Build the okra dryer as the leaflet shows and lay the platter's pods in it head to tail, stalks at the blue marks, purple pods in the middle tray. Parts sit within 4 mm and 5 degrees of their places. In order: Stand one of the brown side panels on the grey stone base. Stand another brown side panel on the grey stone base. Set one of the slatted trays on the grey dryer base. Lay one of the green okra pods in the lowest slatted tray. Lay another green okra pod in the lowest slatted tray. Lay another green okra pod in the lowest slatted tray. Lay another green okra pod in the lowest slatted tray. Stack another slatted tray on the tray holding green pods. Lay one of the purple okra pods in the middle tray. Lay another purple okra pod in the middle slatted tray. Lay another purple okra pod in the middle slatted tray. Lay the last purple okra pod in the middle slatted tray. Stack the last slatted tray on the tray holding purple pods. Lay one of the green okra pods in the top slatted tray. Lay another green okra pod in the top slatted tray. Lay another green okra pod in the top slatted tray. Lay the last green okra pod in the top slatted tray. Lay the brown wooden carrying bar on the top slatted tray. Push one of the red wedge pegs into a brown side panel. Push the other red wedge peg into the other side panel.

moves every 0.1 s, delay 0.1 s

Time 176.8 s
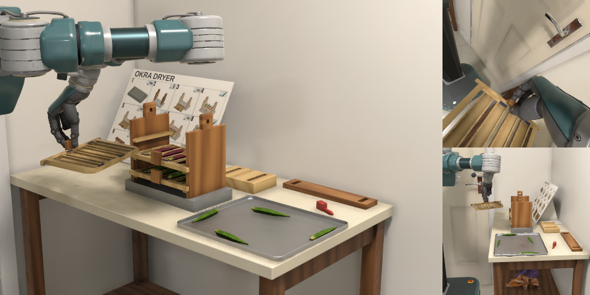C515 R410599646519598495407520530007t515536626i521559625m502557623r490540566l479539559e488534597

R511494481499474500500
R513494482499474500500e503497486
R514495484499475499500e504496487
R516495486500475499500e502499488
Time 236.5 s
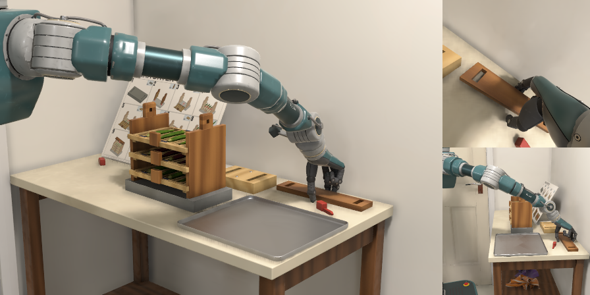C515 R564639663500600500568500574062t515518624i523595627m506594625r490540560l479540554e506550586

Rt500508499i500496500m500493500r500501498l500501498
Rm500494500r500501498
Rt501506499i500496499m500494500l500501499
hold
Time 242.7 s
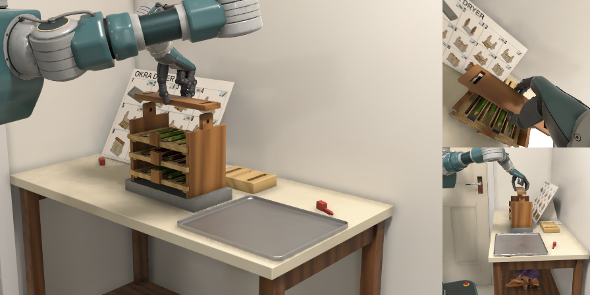C515 R470580671496600500568502573050t515523624i523589626m506588625r490543556l478542551e505519587

R499508500
R498507499
R498503499
hold
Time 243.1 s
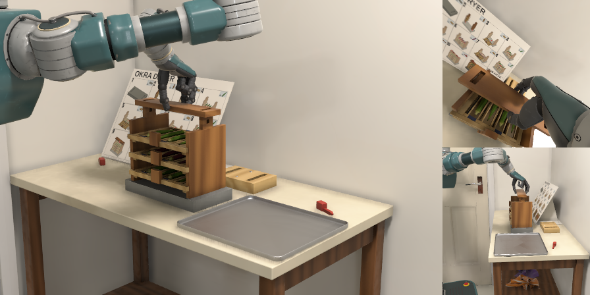C515 R470583671496600500568503573050t515523624i523589626m506588625r490543556l478542551e505521588

Rt500510498i500497500
hold
R499501499
R498507500
R498513500500501500500
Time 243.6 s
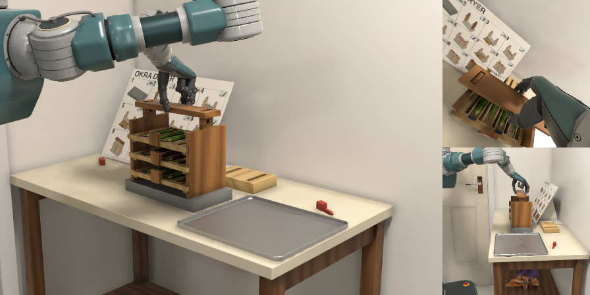C515 R470584671496600500568502573050t515524624i523589626m506588625r490543556l478542551e505521588

R498517500
R498516500
R498510500
hold
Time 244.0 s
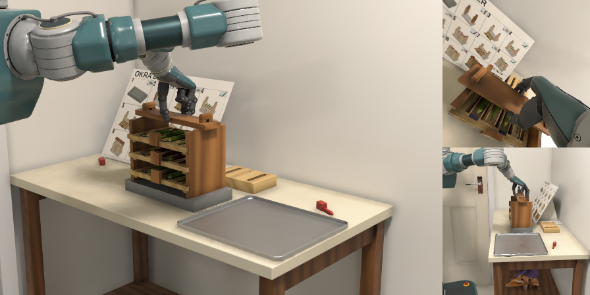C515 R470590671496600500569503573050t515524624i523589626m506588625r490543556l478542551e505524589

R499500499
hold
Rt500507498i500498500m500495499
Rt500502500i500499500m500498500
Rt500499500i500501500m500501500
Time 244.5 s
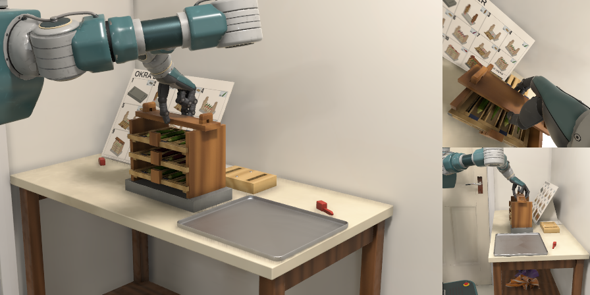C515 R470591671496600500569502573053t515522624i523590626m506590625r490543556l478542551e506524589

R498500500t500499500
Rt500499500i500502500m500502500
Rt500498500i500503500m500503500
Rt500492500i500506500m500506500r500499501l500499501
Rt500480500i500510500m500510500r500499502
Rt500480500i500507500r500498506l501498505
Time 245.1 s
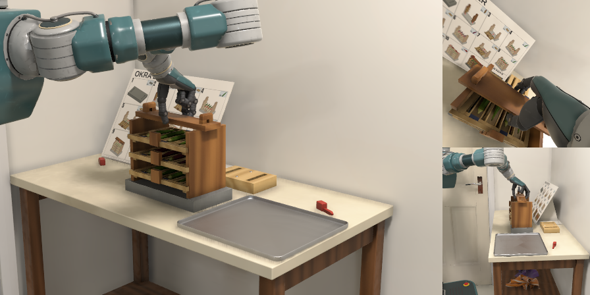C515 R470591671496600500569503573069t515513624i524598626m506596625r490542557l478541551e505524589

Rt500486500i500505499m500504500r500499504l501499504
Rt500493500i500501500m500499501
Ri500499500m500497501r500498503l501499503
Ri500496500m500496500r500498503
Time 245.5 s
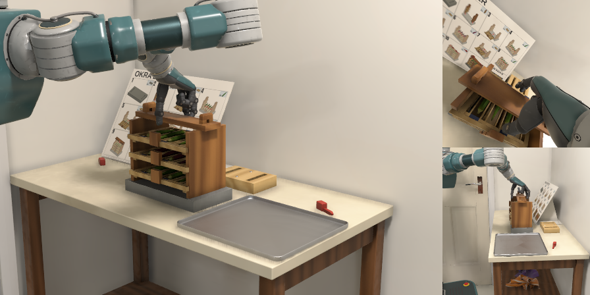C515 R470591671496600500569503573087t514498624i524601626m506599626r490540562l478539556e505524589

Ri500495500r500499503
Rl500500502
Ri500498500r500501502
hold
R499497499
R499485499
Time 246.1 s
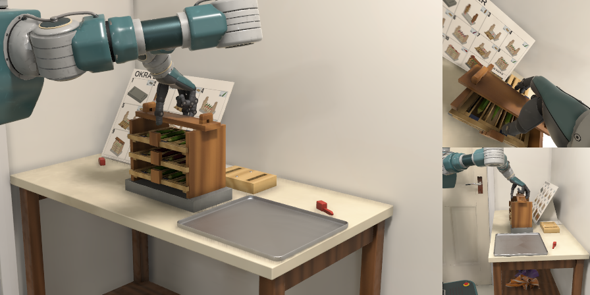C515 R470591671496600500569503573083t514497624i523596626m506596625r490540566l479539559e505524589

R498473499e499487494
R498469499e499485493
R498474500e499488495
R499485500
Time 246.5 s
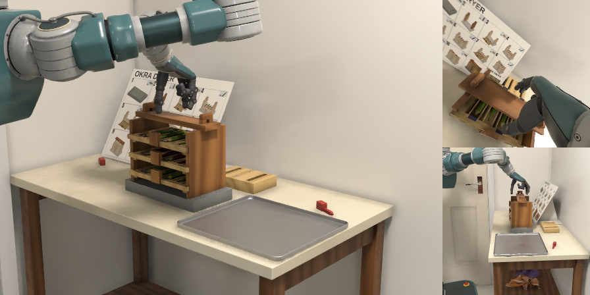C515 R470581671496600500568502573083t514497624i523596626m506596625r490540566l479539559e505519587

hold
hold
hold
R498499499i500501500m500499500
Rt501498500i498503500m500488499
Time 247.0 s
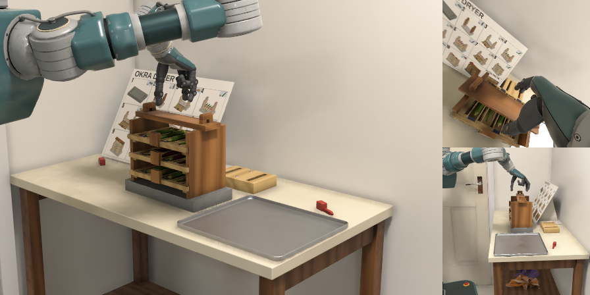C515 R470578671496600500569503573083t514497624i523596626m506596625r490540566l479539559e505518587

Rt501494500i495507499m499460482
Rt500492499i493508498m500454464
Rt500493498i494506498m501466459
Rt500496499m501487472
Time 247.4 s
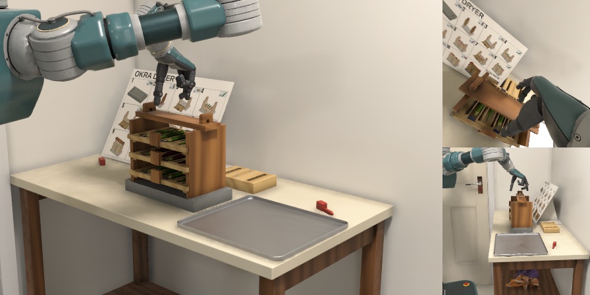C515 R470578671496600500569503573072t515490624i517604624m505550597r490540566l479539559e505518587

hold
Rm500499494
Rm500500496
hold
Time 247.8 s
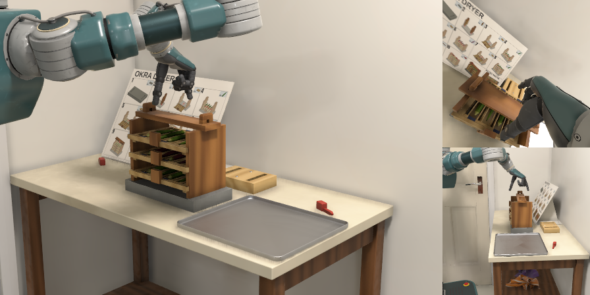C515 R470578671496600500569503573072t515487623i515606623m506543577r490540566l479539559e505518587

hold
hold
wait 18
R488497514502503502500t500504501i500489502
R475495529505505504500t500510502i500484502
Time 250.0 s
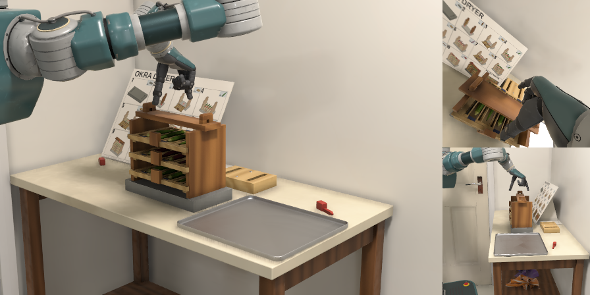C515 R469578672495600501570502572069t515488623i515602624m506544575r490540566l479539559e504518589

R464494543506508505500t500511501i500484501
R460497548507509505500t500513500i500488500e479494554
R458504550507510505500t500511500i500488500
R459512549508510505500t500511500i500488500
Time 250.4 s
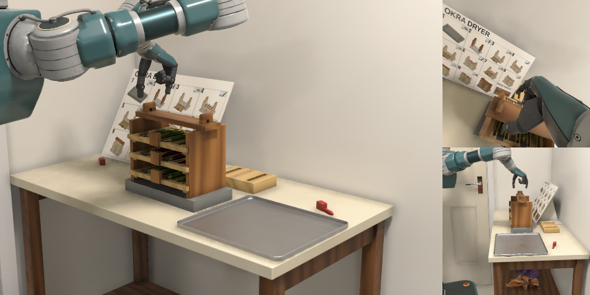C515 R453577693489599511578501563044t515504624i515583625m506544575r490540566l479539559e496516612

R460522547508509505500t500512500i500488500
R462529545508509505500t500511500i500489500e469522547
R464535542508508505500t500510500i500495500e466523543
R464538541508508504500t500509500i500496500
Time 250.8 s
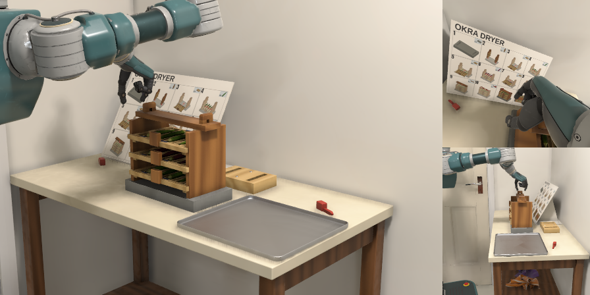C515 R438589713484596523585501552024t515518625i515570626m506543575r490540566l479539559e482524633

R465540540508508503500t500499500
R465541539508508503500t500503499i500492499m500500499r500500499l500501499
R466543538508507503500t500502500i500499500m501500500r500500501l500501500e457536528
R467544537507507503500t500505500r500500501e452536525
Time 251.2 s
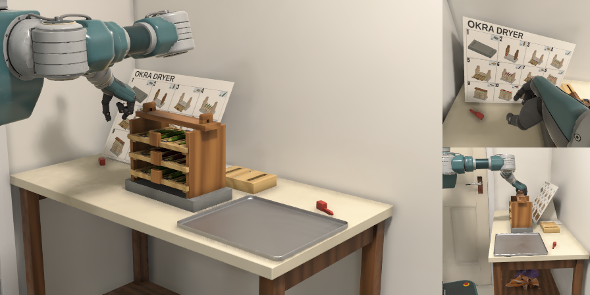C515 R424606730483592534591501542017t515522624i516565625m506543574r490540565l478539559e465539647

R469544535507506502500t500504500e452546518
R473544530506505502500i500496499m499500499r500500499e456556508
R483540520505504501500t500502500i499500500m499500500r500500499e465553500
R492530510503503500500r501500500e476539496
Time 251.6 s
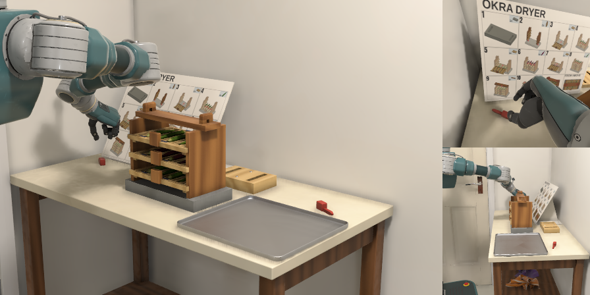C515 R412623743483589542594501535013t515526624i515565625m506543574r490540566l478540559e447559652

R498516503r500500501
Ri500501500
hold
R501500499
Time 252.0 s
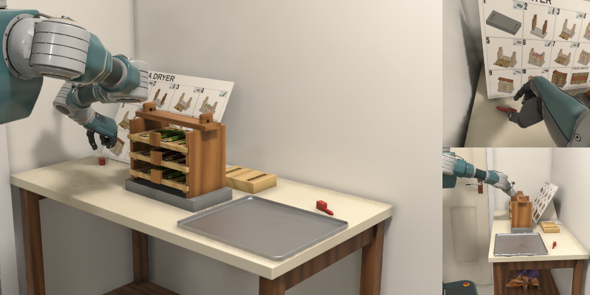C515 R412628744484588544594500534014t515526624i515567625m506543574r490540566l478540559e444564651

hold
hold
R501500499
hold
hold
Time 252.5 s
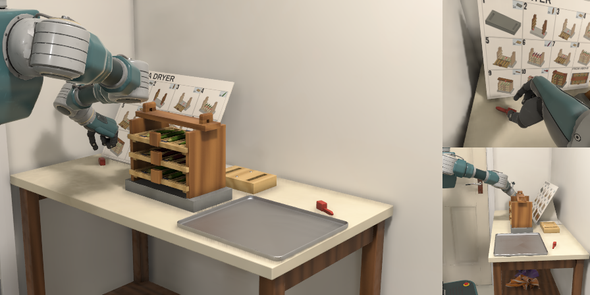C515 R412628744484588544594500534014t515526624i515567625m506543574r490540566l478540559e444564651

hold
R499513499500501500500e494514495
R499526498e488527492
R499529498500501500500e486529491
R500521499501501500500
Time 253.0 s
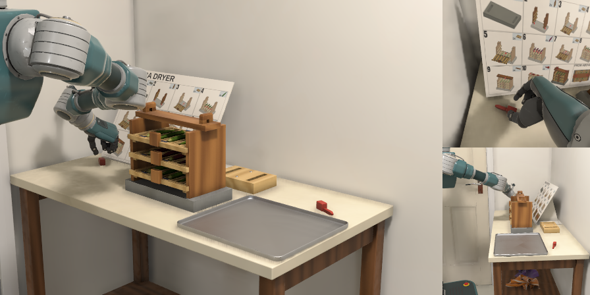C515 R412635744484589544594500534014t515526624i515567625m506543574r490540566l478540559e441572648

R500511499
hold
R499500499
hold
Rt500503500i500497500
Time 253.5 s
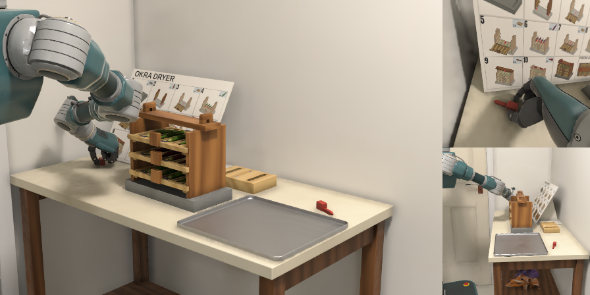C515 R412639744485588545594500533014t515526624i515567625m506543574r490540566l478540559e439574648

Rt500505500i500495500
Ri500495500
R500499499t499505500i500495500
Rt499504500i500495500
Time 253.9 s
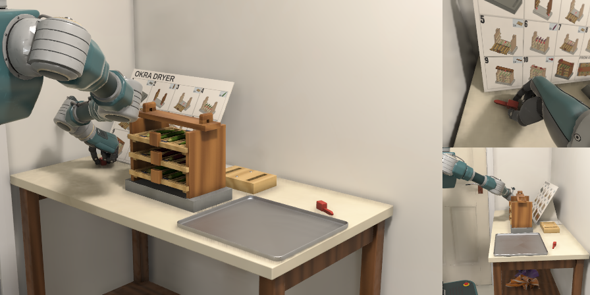C515 R412639744485588545594500533006t515531624i515562626m506543574r490540566l478540559e439574648

Rt500504500i501494500
Rt500503499i500496499r500500499
Rt501507497i501493497m500500498r500500498l501500499
Rt501512496i502489496m500500497r500500497l501500497
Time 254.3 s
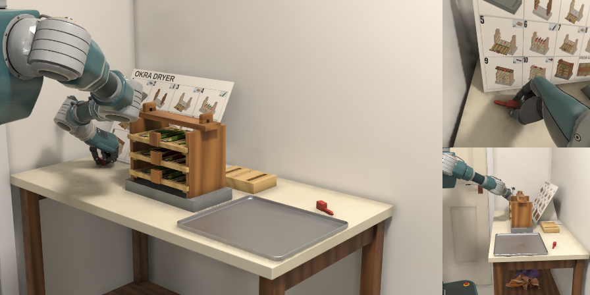C515 R412639744485588545594500533004t515532624i516559626m506543574r490540566l479540559e440574648

Rm500500497r500500497
Rm500500497r500500497l500500498
Rm500500497r500500497l500500498
Rm500500497r500500497l501501498
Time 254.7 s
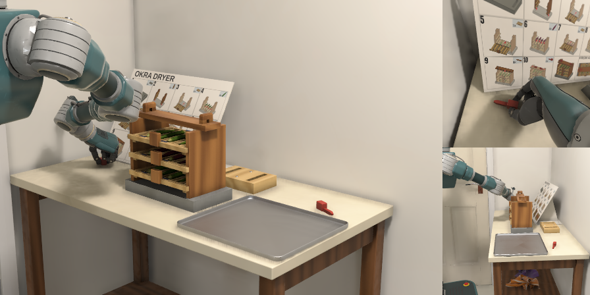C515 R412639744485588545594500533003t515533624i516559626m506544570r490540562l479540556e439574648

Rm500500497r500500497l501501498
hold
R500497499m500500497r500501497l500500498
R501482497
R505465494500499500500m500500497l500500498
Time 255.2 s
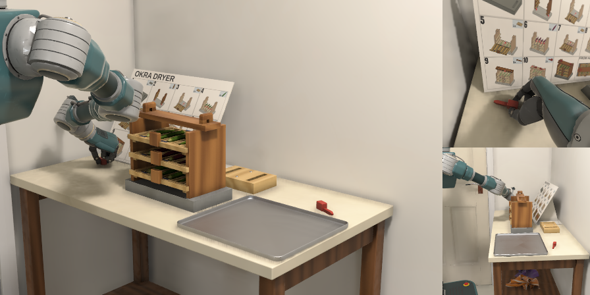C515 R412636744485588545594500533004t515533624i516559626m506544566r490540558l479541553e441573648

R513451485500497500500e541480496
R522444475500495500500m500501498r500501499l500501499e554476490
R529443467500494500500e560474483
R532445463500493500500e559473477
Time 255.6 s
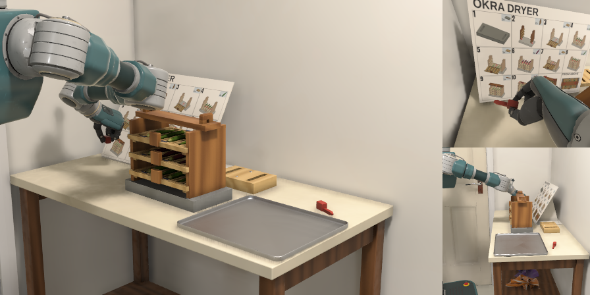C515 R420615735482588544592500538004t515533624i516559626m506545563r490541557l478541551e462564644

R533448461499492500500i501489496r499502499
R534449460499493500500
R535451458499493500500e549474462
R535453456499493500500e546474457
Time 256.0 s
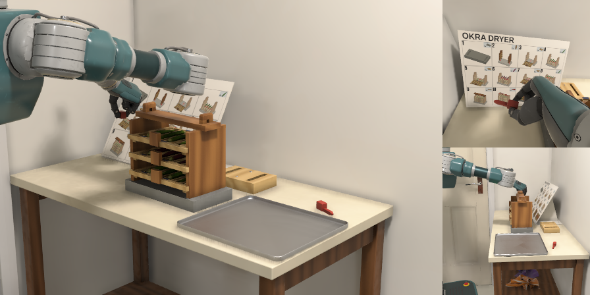C515 R434594718478588542588500548004t515533624i516559625m506545563r490543556l478542551e484553630

R537457454499493500500e543476451
R539463453499493500500e540479444
R541470450499492500500e537482434
R542477449500492500500e530487428
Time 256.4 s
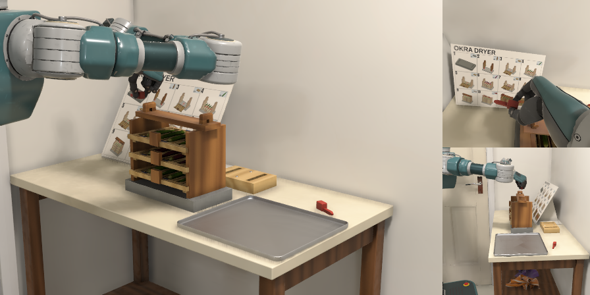C515 R451578698473588538583500556004t515533624i516559625m506545563r490543556l478542551e500544607

R539493450500493500500e523494425
R533509455500493500500e514501429
R521521470e507504449
R510527485499498500500
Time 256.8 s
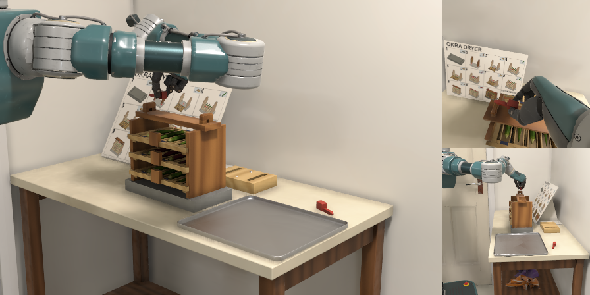C515 R464580680470588537577500563004t515533624i516559625m506545563r490543556l478542551e507544579

R502525496499499500500
R500519499
R499510499
hold
